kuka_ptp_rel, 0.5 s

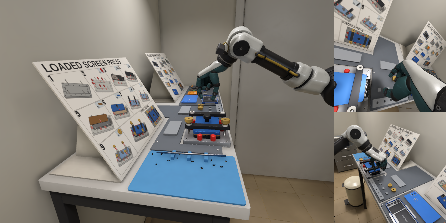R joints 46 28 78 5 -87 28, 599 -496 82, 1 -1 -100, 78 -63 1, 21, tips 15 22 125, 15 72 125, 6 43 75, -10 40 66, -22 39 60. Torso joints 273. Base. Camera 719 171 240, 5 -95 -31, -100 -4 -6

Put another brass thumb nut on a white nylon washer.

PTP_REL {A1 5.99, A2 4.10, A3 -19.75, A4 3.85, A5 13.92, A6 -6.46}
GRIP(20.4)
